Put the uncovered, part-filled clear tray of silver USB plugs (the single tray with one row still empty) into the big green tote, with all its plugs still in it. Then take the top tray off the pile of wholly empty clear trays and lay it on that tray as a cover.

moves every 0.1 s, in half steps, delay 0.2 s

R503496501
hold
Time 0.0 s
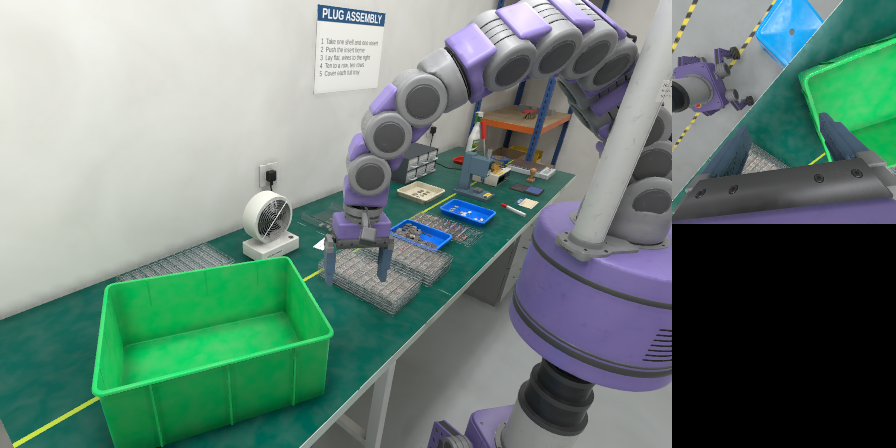C526 R517607410501600500403500477094e561502411

hold
R502498499e497510503
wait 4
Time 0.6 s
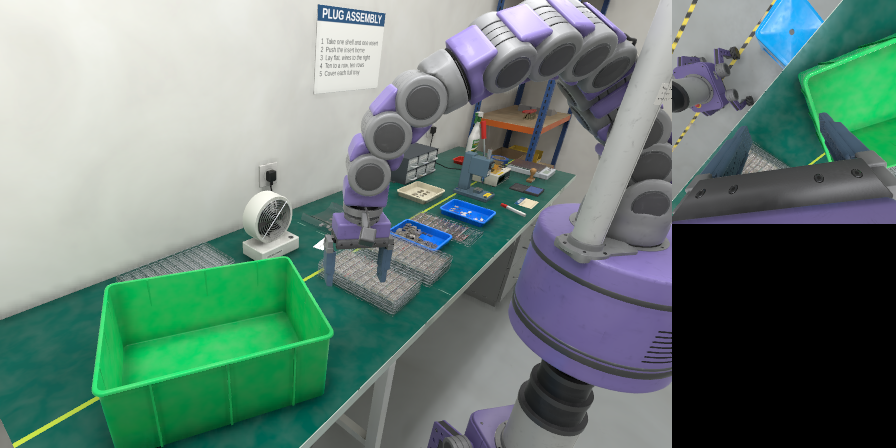C526 R517607410500600500403500477094e561502411

R475498513500496511460
R445500530503492523460
R428502560507486527460
R426502586512478528463
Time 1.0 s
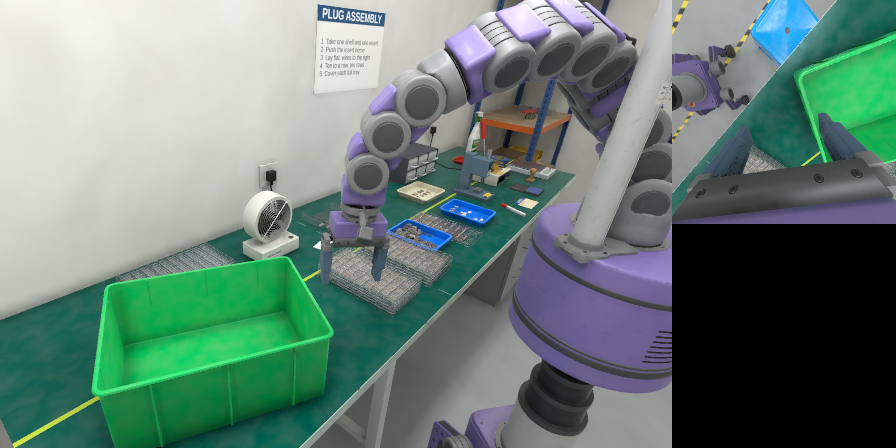C526 R513607411495600500403495476087e561502412

R443500610514474522500
R464500623517472514500
R481502628520472506500
R492504628522472501500
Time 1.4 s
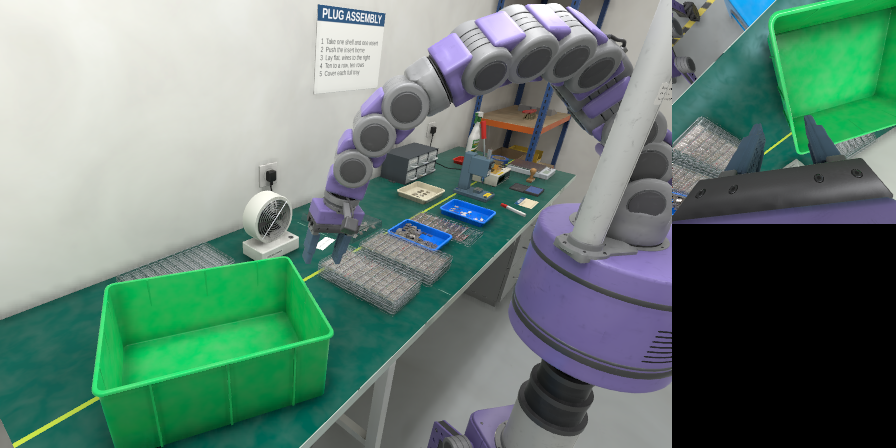C526 R499608431478597506410483459051e558505421

R501504628523472497500
R510504629522470495500
R519504629521470493500
R526504626520470491500
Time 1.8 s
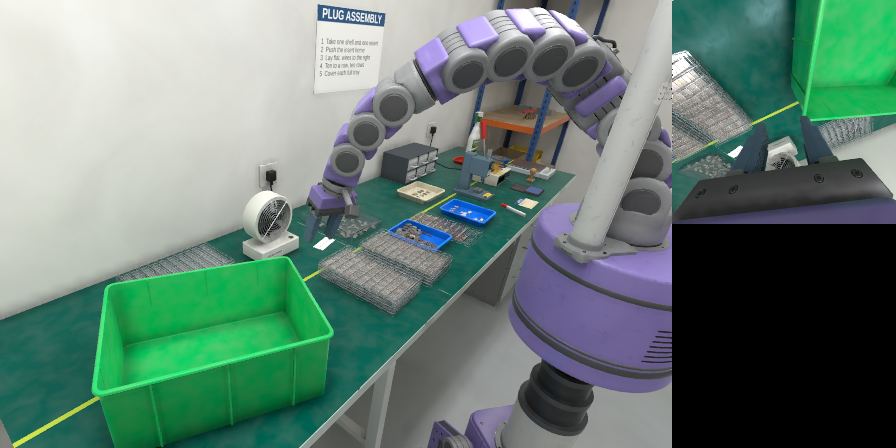C526 R497609455476596515419489442046e555507436

R532504624519470489500
R535504622519470489500
R542504621519470488500
R547506619519470483500
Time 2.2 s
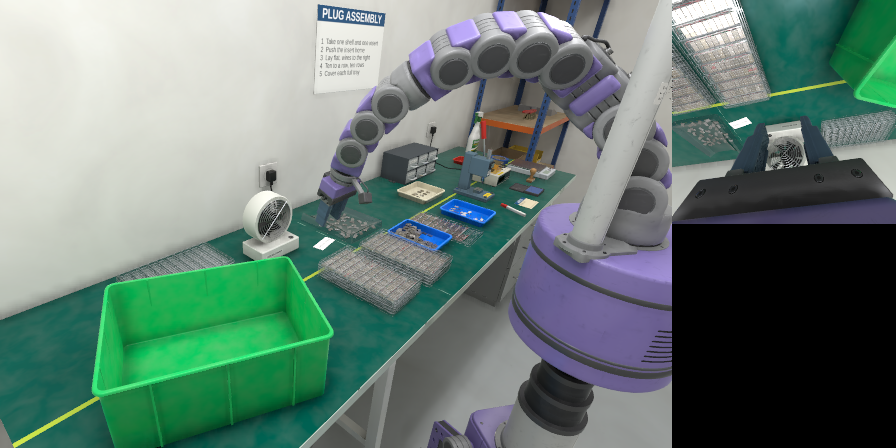C526 R502611482479595523435503424046e555508452

R555504616518470481500
R559500612516470482500
R565496609516470482500
R571496609515470480500
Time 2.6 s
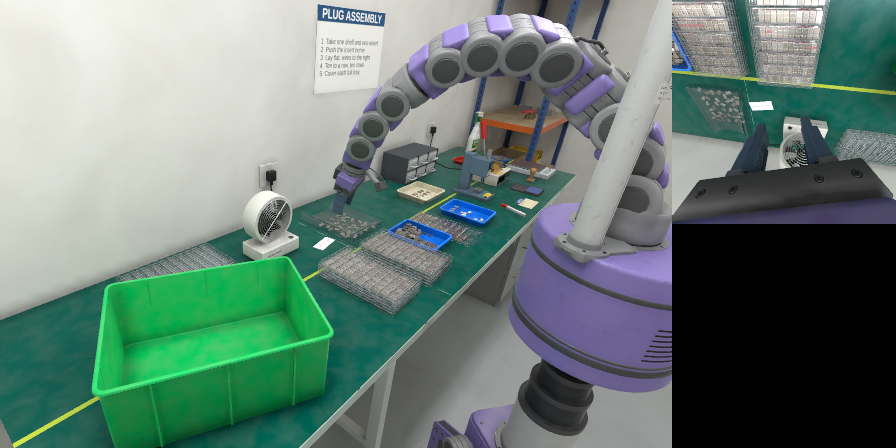C526 R513613511484594531458522412046e557509468

R576496604512470477500
R579494601512468477500
R582494599509468476500
R586494593509470476500
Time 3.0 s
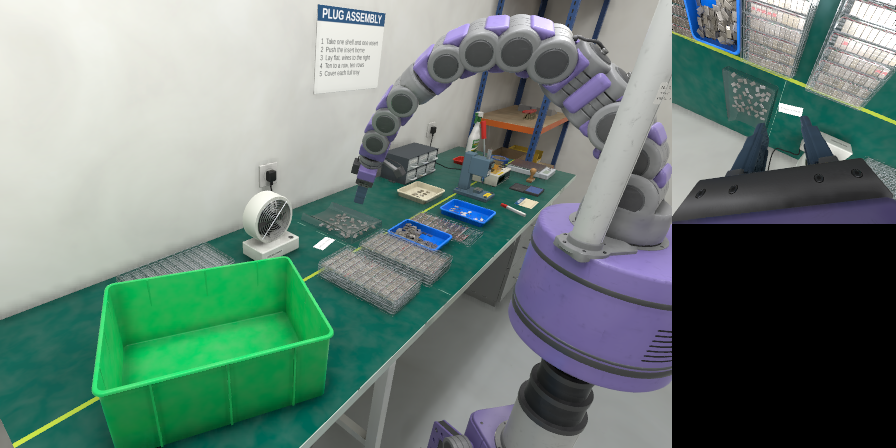C526 R528613534490593536483534408046e562509483

R591496589509470476500
R596494585507468475500
R599494582506468473500
R601498578503468472500
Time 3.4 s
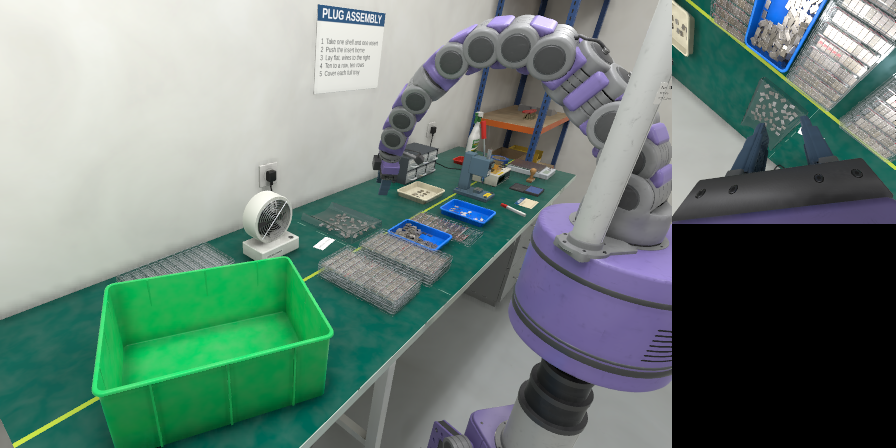C526 R546613554498592540512540409046e571508498

R604508568501468473500
R601524561502470475500
R581558546502478480500
R562588532500482485500
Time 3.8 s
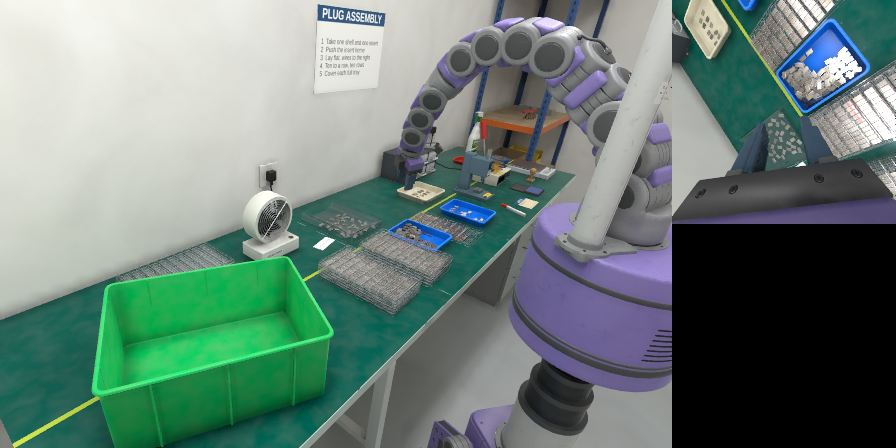C526 R568615571505591542541536416046e581508512

R568590532497480484500
R585572535498476479500
R602546539497472477500
R613532538494468476500
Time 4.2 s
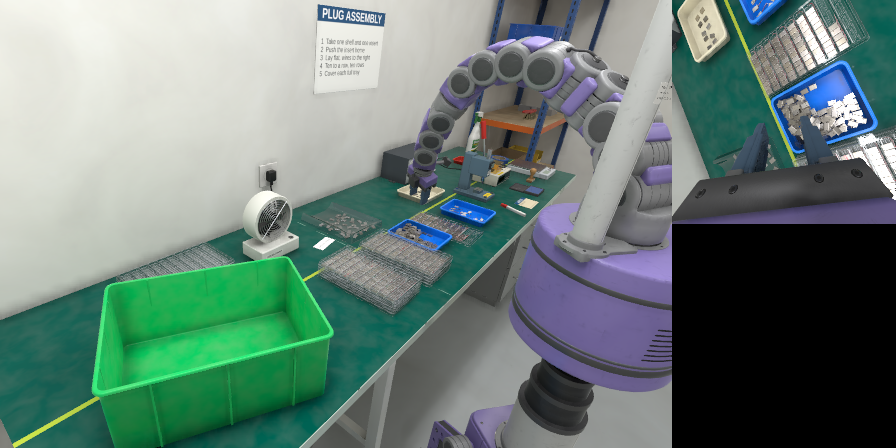C526 R584632579511590542558528424046e588522523

R619524538493468475500
R618524532491470475500
R620526524491476480500
R623528517494484485500
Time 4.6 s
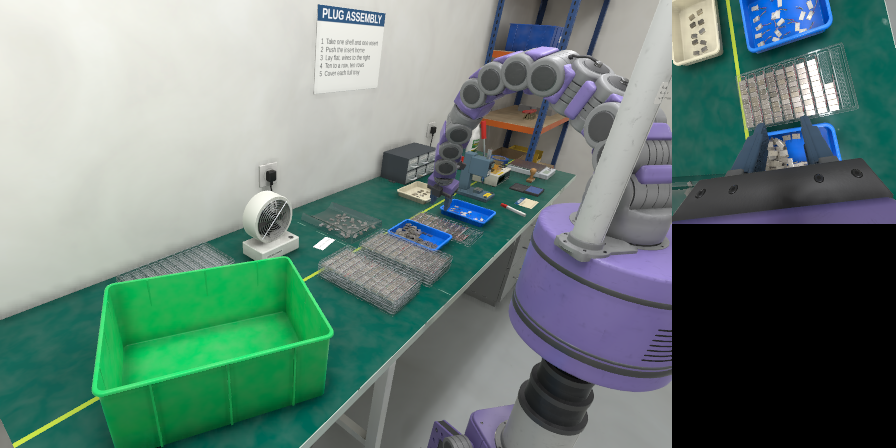C526 R608640588518590540578512439046e601530533

R621532507494498492500
R614538501495510498500
R586552498496514500500
R557560495498510501500
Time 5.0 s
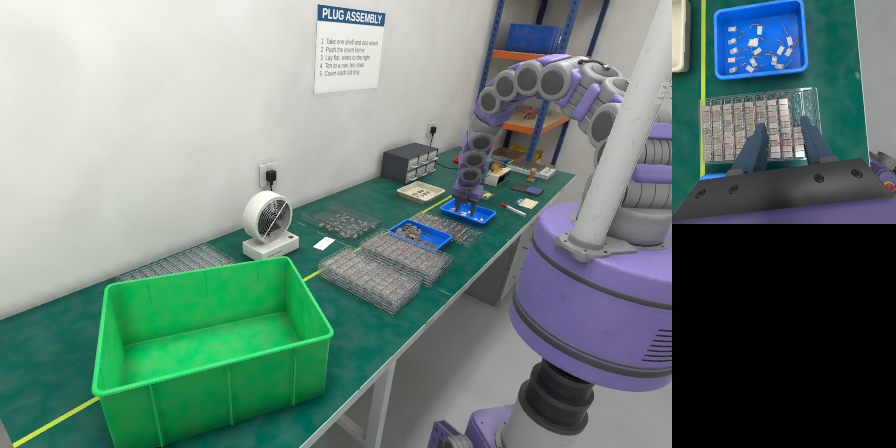C526 R631646591523590537584501446046e617535541

R527556497
R512544497500502500500
R503522497
hold
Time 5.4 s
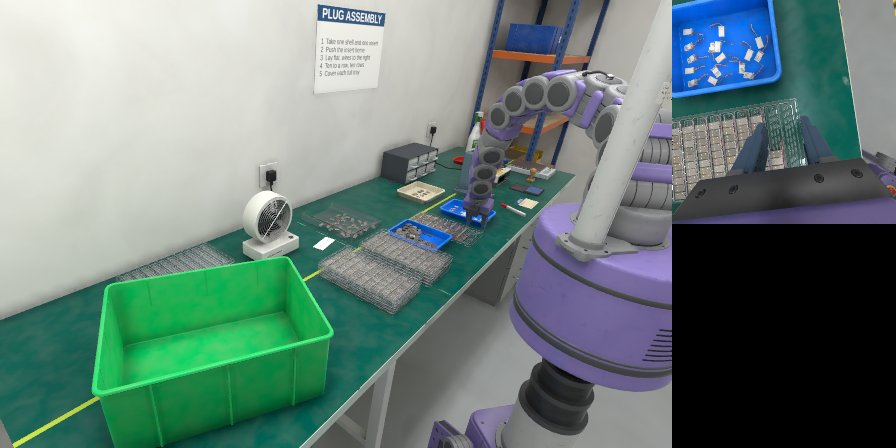C526 R645660591525591533580500440046e628546546

hold
hold
hold
hold
R501496497
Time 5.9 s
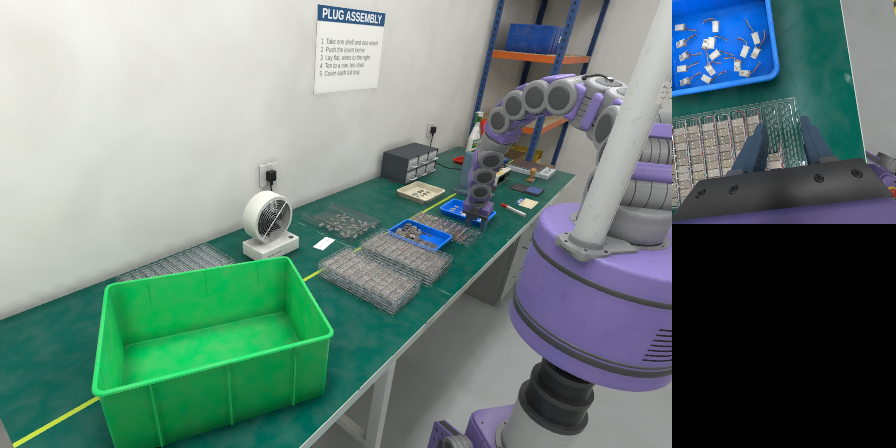C526 R645662591526591533580500439046e629549546

hold
R501496497
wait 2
R501498497
R503502497
R504506494
R504508494
R504508494501502502500
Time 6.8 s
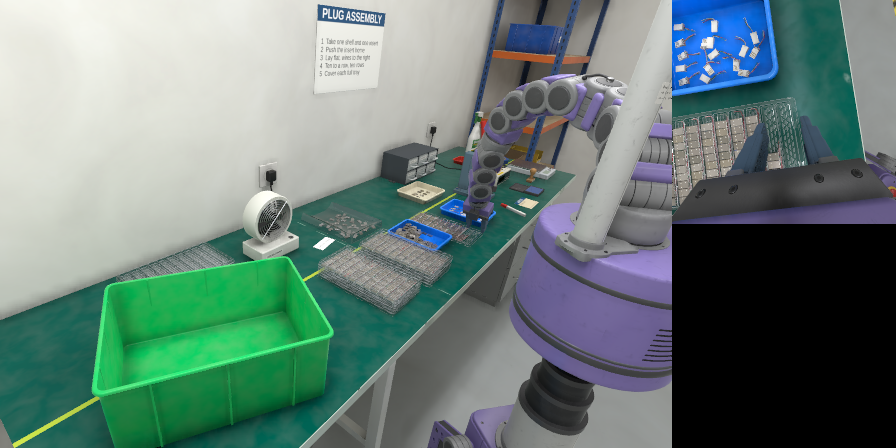C526 R645662590526591533580500439046e629549546

R505508496
R503508497
R501508497
R501508497
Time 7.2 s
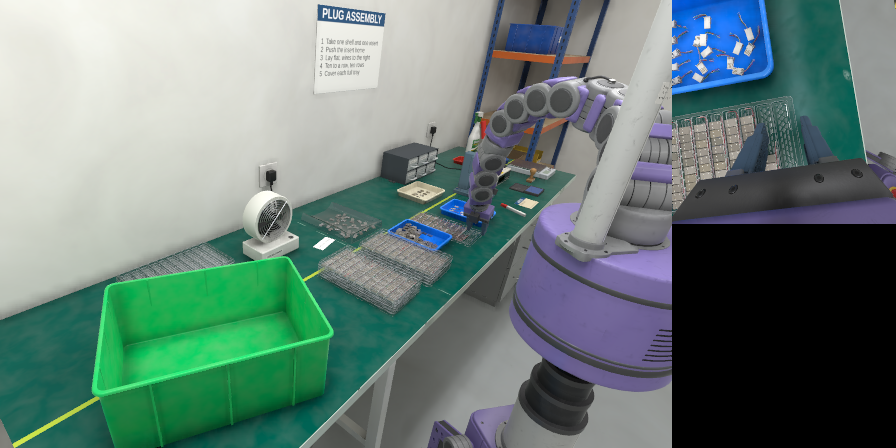C526 R646664589526591533579500439046e631551546

R501508497
R500506500
R500506500
R502506499
